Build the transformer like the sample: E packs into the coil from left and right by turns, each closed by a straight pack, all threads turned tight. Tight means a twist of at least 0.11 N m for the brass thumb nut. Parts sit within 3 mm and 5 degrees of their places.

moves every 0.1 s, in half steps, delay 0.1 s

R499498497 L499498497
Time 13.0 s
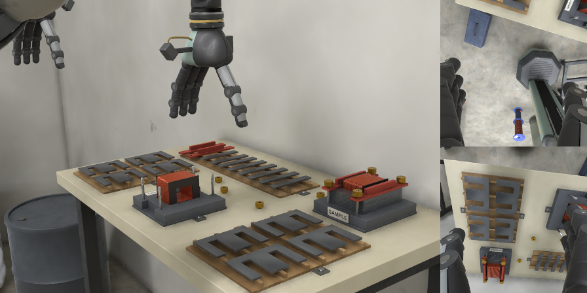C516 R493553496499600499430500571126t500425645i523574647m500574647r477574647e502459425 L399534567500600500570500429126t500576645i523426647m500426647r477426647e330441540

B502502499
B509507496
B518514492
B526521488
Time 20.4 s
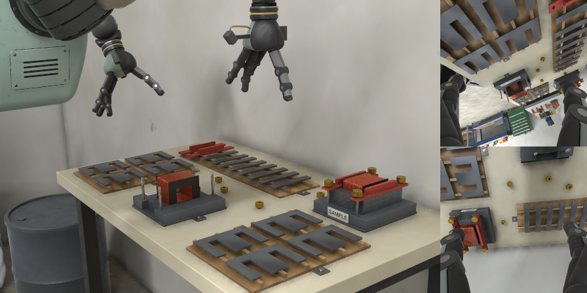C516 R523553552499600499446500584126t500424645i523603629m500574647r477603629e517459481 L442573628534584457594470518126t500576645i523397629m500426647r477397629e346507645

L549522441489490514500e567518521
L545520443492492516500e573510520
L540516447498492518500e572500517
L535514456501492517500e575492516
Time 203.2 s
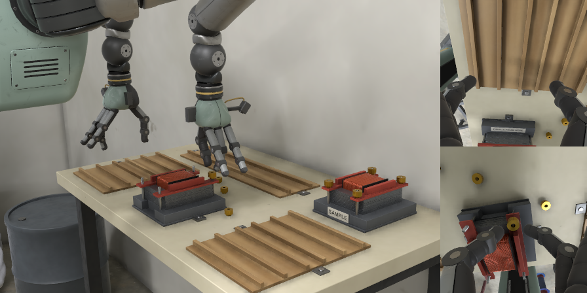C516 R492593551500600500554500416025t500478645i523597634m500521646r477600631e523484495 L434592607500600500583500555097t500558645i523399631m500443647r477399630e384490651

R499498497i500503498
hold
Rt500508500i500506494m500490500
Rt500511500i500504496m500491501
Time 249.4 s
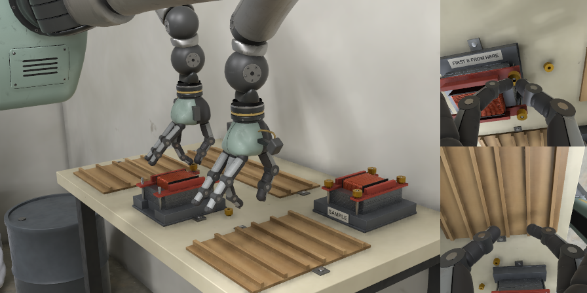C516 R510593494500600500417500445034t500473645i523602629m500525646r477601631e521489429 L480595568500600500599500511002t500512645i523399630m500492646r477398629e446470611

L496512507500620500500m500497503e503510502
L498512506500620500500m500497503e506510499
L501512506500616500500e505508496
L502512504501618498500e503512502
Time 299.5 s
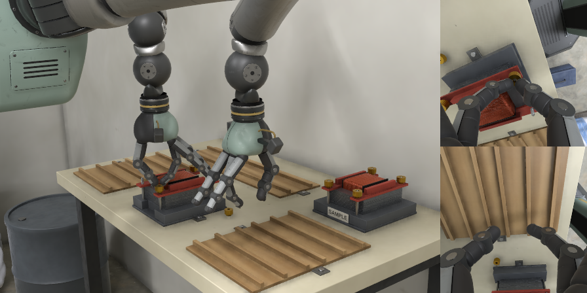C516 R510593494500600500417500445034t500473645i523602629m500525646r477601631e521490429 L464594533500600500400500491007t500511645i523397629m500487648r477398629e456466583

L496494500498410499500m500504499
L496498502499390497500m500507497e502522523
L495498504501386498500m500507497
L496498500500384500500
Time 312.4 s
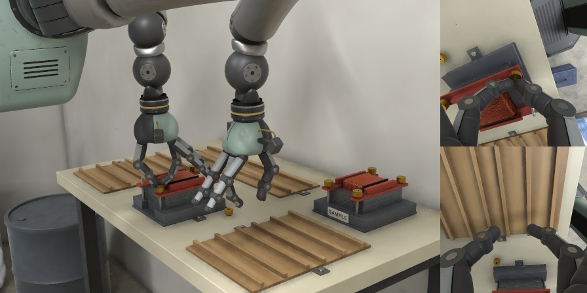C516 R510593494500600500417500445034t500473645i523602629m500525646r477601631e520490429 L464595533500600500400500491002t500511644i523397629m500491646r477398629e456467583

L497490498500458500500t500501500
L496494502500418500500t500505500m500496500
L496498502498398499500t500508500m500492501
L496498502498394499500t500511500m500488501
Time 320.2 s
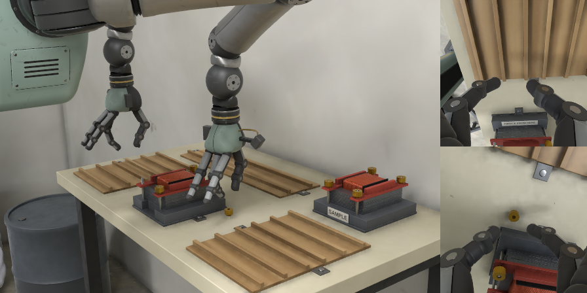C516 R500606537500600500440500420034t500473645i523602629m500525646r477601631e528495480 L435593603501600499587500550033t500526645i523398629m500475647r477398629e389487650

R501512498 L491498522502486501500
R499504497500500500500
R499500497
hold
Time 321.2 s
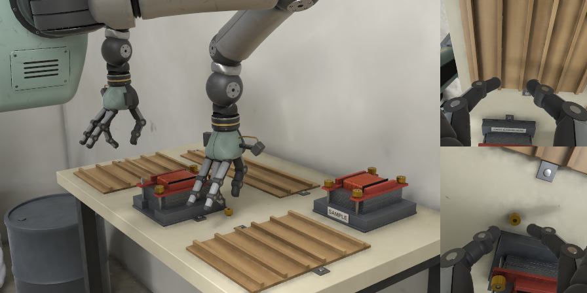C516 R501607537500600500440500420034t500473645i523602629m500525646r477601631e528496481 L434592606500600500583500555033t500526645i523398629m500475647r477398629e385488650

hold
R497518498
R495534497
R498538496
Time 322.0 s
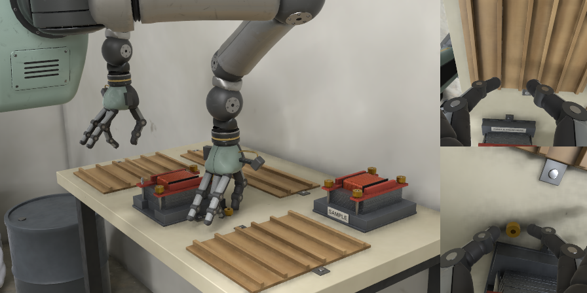C516 R500615537500600500441500420034t500473645i523602629m500525646r477601631e528501482 L434592606500600500583500555033t500526645i523398629m500475647r477398629e385488650

hold
Rt500501500m500499500r500502498
Rt500505500m500495500
Rt500508500m500492500
Rt500511500m500490500
Rm500492500
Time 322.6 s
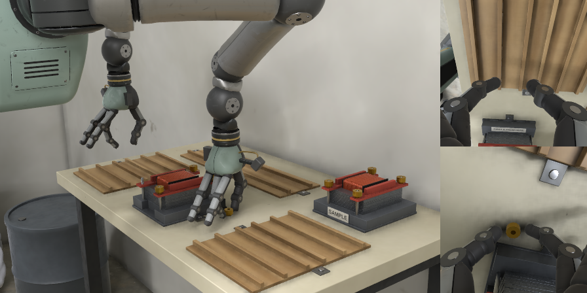C516 R500615537500600500440500420023t500478645i523602629m500520646r477600632e528501482 L434592606500600500583500555033t500526645i523398629m500475647r477398629e385488650

Rt500504499i500499501m500494498r500502498
Rt500508497i500496504m500487495r500499500
Rt500513494i500494505m500479490r500496503
Ri500494505r500495504
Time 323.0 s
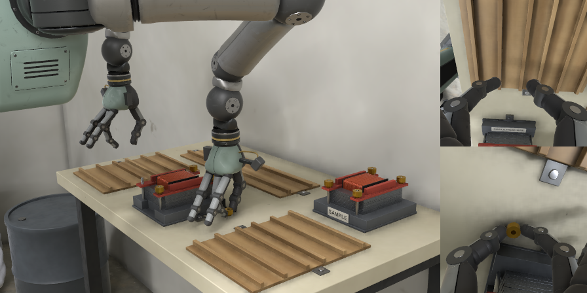C516 R500615537500600500440500420014t500483645i523601631m500515646r477597634e528501482 L434592606500600500583500555033t500526645i523398629m500475647r477398629e385488650

Rt500514494i500494505m500479491r500496503
Ri500494505r500497502
Ri500493505
Rr500499500
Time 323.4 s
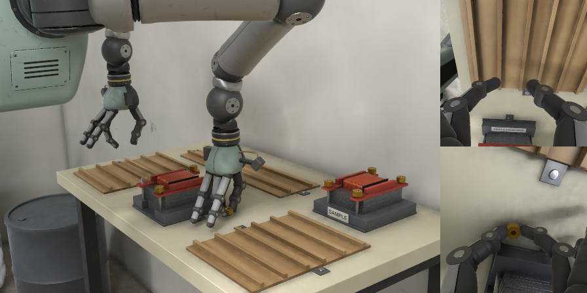C516 R500615537500600500440500420013t500484644i523593637m500514646r477589640e528501482 L434592606500600500583500555033t500526645i523398629m500475647r477398629e385488650

Ri500503498r500503498
Rr500504498
Rr500504498
Ri500503497r500503498
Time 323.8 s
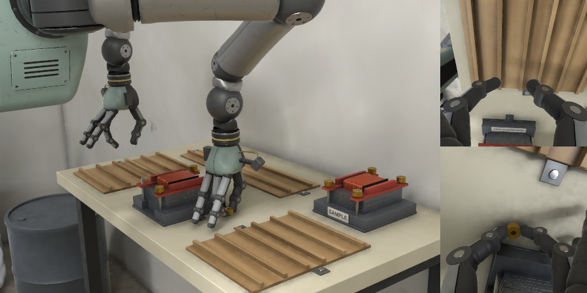C516 R500615537500600500440500420013t500484644i523594637m500514646r477589640e528501482 L434592606500600500583500555033t500526645i523398629m500475647r477398629e385488650

Ri500503497r500503498
Rr500503498
Ri500503497r500503498
hold
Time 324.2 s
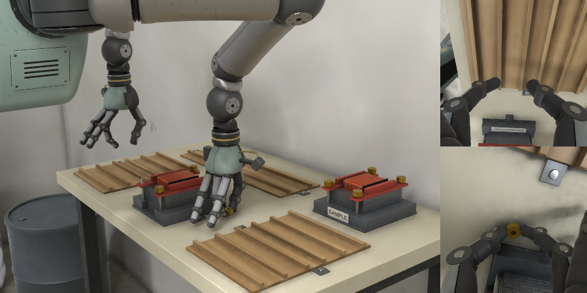C516 R500615537500600500440500420013t500484644i523592638m500514646r477593637e528501482 L434592606500600500583500555033t500526645i523398629m500475647r477398629e385488650

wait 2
R497476498
R497450498
R491422499500494500500
R483402501500484500500e497432493
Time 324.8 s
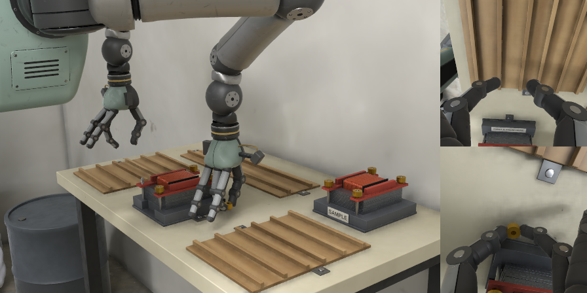C516 R500608537500600500441500419013t500484644i523592638m500514646r477594637e528496480 L434592606500600500583500555033t500526645i523398629m500475647r477398629e385488650

R460406508500458500500e490430515
R438426513498430499500
R426456517498412499500
R422484519498404499500
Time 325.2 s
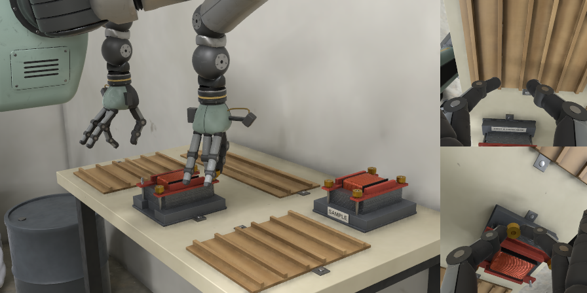C516 R490590539501600500475500403013t500484644i523592638m500514646r477594637e525483486 L434592606500600500583500555033t500526645i523398629m500475647r477398629e385488650

R419496520500400500500e474486571
R420498518500402500500
R421500517500402500500
R419500515500402500500
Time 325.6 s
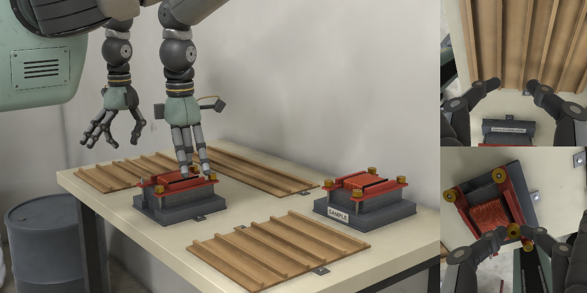C516 R473589544500600500547500412013t500484644i523592638m500514646r477594637e519481502 L434593606500600500583500555033t500526645i523398629m500475647r477398629e385488650

R421500517500402500500
R426500517500408500500e456490567
R439500514500426500500e459486554
R460498508500450500500e471492534
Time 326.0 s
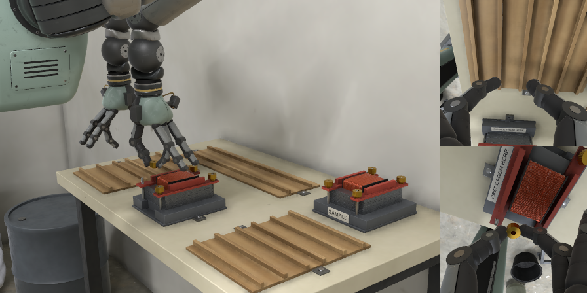C516 R457589548500600500593500463013t500484644i523592638m500514646r477594637e509479517 L434592606500600500583500555033t500526645i523398629m500475647r477398629e385488650

R480498502502474501500e490500512
hold
hold
hold
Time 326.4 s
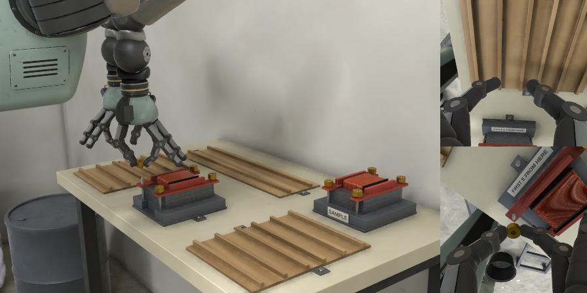C516 R453589549500600500598500480013t500484644i523592638m500514646r477594637e508479519 L434592606500600500583500555033t500526645i523398629m500475647r477398629e386488650

hold
R498498499
R498506499
R500520500
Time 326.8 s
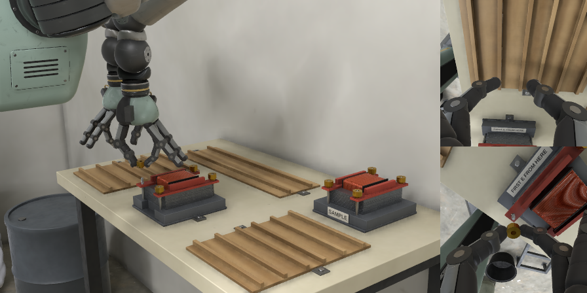C516 R453589550500600500598500479013t500484644i523592638m500514646r477594637e508479519 L434592606500600500583500555033t500526645i523398629m500475647r477398629e385488650

R500526500498500499500
R500522500
R500516500
R499514497
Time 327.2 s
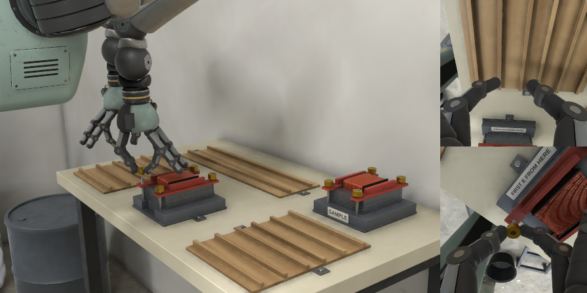C516 R453595550500600499598499479013t500484644i523592638m500514646r477594637e507483521 L434592606500600500583500555033t500526645i523398629m500475647r477398629e385488650

R499510497
hold
hold
hold
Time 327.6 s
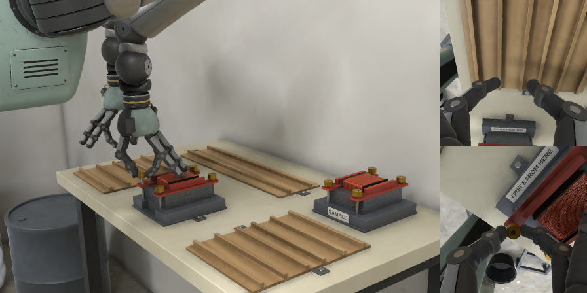C516 R453596550501600500598499480012t500484644i523592638m500514646r477594637e507484521 L434592606500600500583500555033t500526645i523398629m500475647r477398629e386488650

R499494494
R498484496
R499484494
hold
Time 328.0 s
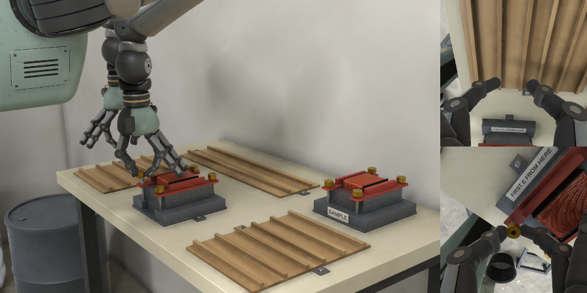C516 R453595550500600500598499479013t500484644i523592638m500514646r477594637e507482521 L434592606500600500583500555033t500526645i523398629m500475647r477398629e385488650

hold
R499502497
R499506497
R499508497
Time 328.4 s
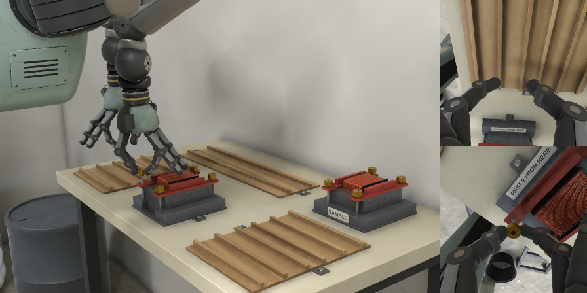C516 R453595550500600500598499479013t500484644i523592638m500514646r477594637e507483521 L434592606500600500583500555033t500526645i523398629m500475647r477398629e385488650

R499508497
R499508497
hold
hold
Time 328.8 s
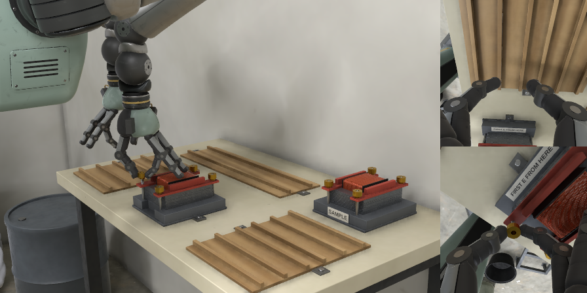C516 R453597550500600499598499480013t500484644i523592638m500514646r477594637e507484521 L434592606500600500583500555033t500526645i523398629m500475647r477398629e385488650

hold
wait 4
R499504497
R499508497502506501500
R499504497502534501500
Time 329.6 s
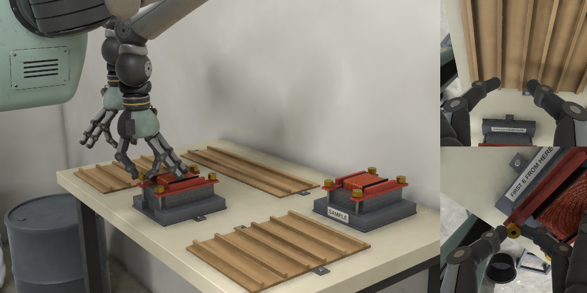C516 R453598550500600500598500478013t500484644i523592638m500514646r477594637e507485521 L434592606500600500583500555033t500526645i523398629m500475647r477398629e385488650

R502500497500566500500
R499498497500582500500
R499498497500582500500
R499498497500584500500
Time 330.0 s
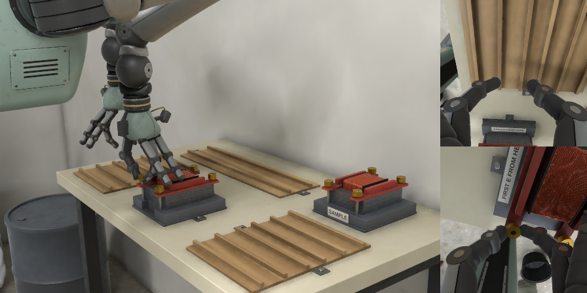C516 R453598550500600500572500430013t500484644i523592638m500514646r477594637e509489520 L434592606500600500583500555033t500526645i523398629m500475647r477398629e385488650

R499500497500584500500
R499500497502584501500
R499498497502584501500e507512493
R499498497500584500500
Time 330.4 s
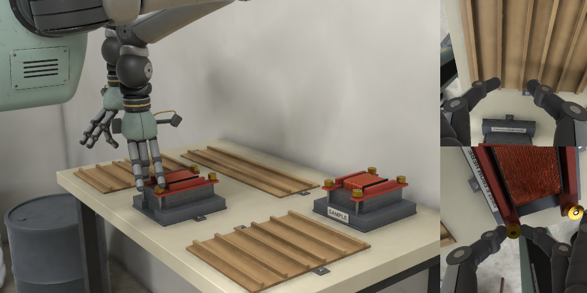C516 R453598550500600500517500402012t500484644i523592638m500514646r477594637e510493519 L434592606500600500583500555033t500526645i523398629m500475647r477398629e385488650

R499498497500578500500
R499500497500548500500
R499500497500518500500
hold
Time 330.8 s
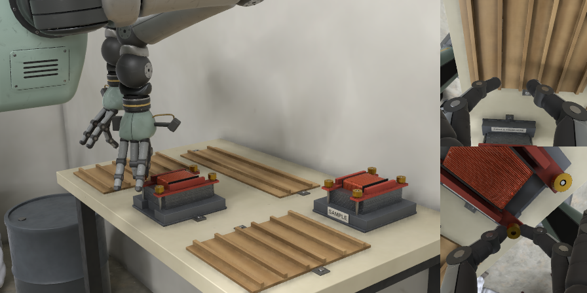C516 R453598550500600500480500402013t500484644i523592638m500514646r477594637e511495519 L434592606500600500583500555033t500526645i523398629m500475647r477398629e385488650

R499498497
Rt500510496i500503498m500484494r500502498
Rt500503499i500501499m500494498r500501499
R499498497500502500500t500499500i500501500m500500499r500500501
Rm500500499r500501499
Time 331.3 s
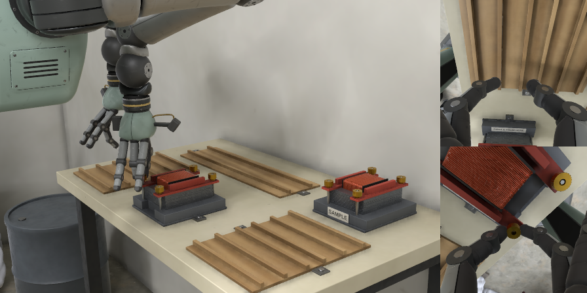C516 R453598550500600500480500402014t500483644i523593637m500515646r477592638e511494519 L434592606500600500583500555033t500526645i523398629m500475647r477398629e385488650

R499498497500500500500t500499500i500499501m500500499
R499490497t500499500i500499501m500501500
R499480497t500497500m500502500r500500501
R498474496t500496500m500503500r500501500
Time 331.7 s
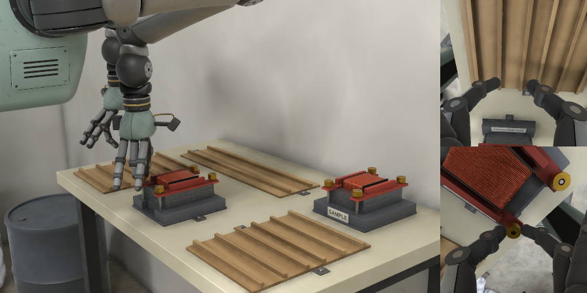C516 R453596550500600499479499402018t500481644i523592638m500517646r477593637e511493518 L434592606500600500583500555033t500526645i523398629m500475647r477398629e385488650

R498476496500492500500t500497500i500502499m500503500r500501499
R499484497500456500500i500506495r500505496
R501494498500416500500i500506495m500502500r500507494
R499500497501398498500i500508494r500507494e492478505
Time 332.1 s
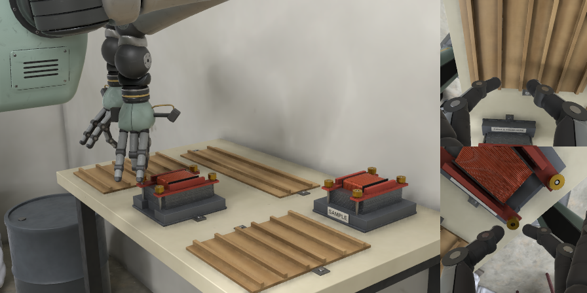C516 R453592550500600499502499400024t500478645i523594636m500520646r477596635e511490518 L434592606500600500583500555033t500526645i523398629m500475647r477398629e385488650

R499500497501404498500t500499500i500506495r500505496
R499498497500438500500i500505496
hold
hold
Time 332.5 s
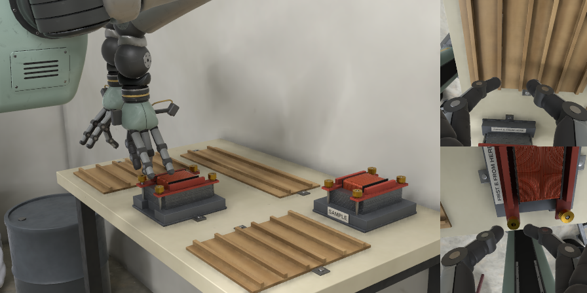C516 R453592550500600500555500416025t500478645i523602630m500521646r477602630e510486519 L434592606500600500583500555033t500526645i523398629m500475647r477398629e385488650

hold
Rt500511500m500491501r500500499
hold
Rm500490500r500501499
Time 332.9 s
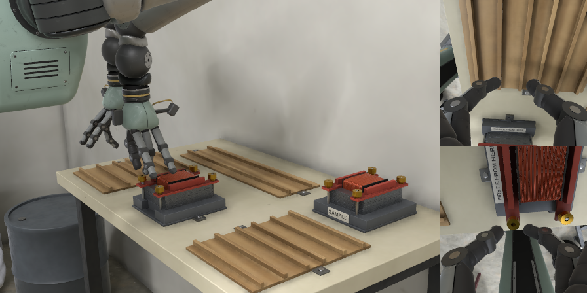C516 R453592550500600500555500416018t500481645i523603629m500517647r477601630e510487519 L434592606500600500583500555033t500526645i523398629m500475647r477398629e385488650

Rt500505500m500493499
hold
hold
hold
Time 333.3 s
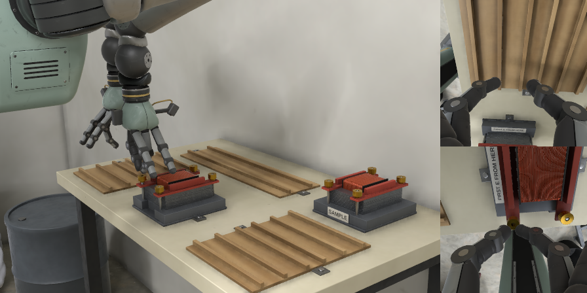C516 R453592550500600500555500416002t500488645i523603629m500508646r477603629e510487519 L434592606500600500583500555033t500526645i523398629m500475647r477398629e385488650

Rm500499500
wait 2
R500500496500454500500
R500500496500408500500
R500500496500390500500
R499498497501390498500e489476507
